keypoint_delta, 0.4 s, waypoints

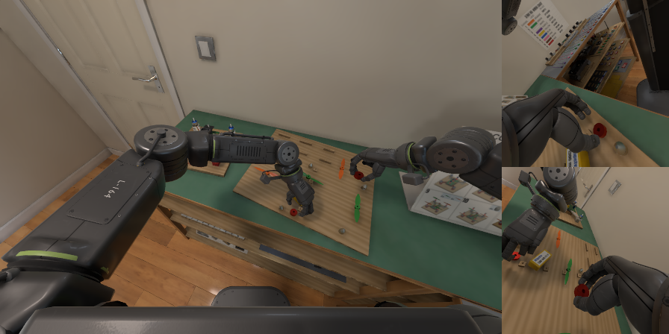R 317 390 296, 0 100 0, -50 0 86, 18, tips 13 25 104, 20 55 105, 5 56 105, -8 34 48, -18 34 44. L 146 505 250, 0 100 0, -70 0 71, 35, tips 12 -16 104, 20 -63 105, 5 -63 105, -8 -34 55, -18 -34 49. Base. Head 0 50. Camera 562, 0 77 64, 100 0 0

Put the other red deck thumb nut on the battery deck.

R500500500492500513507500487t501511497i499494498m500495498r500500501l500500500 L500534500503499496497499502t500500500r500500500l500500499 B500500500
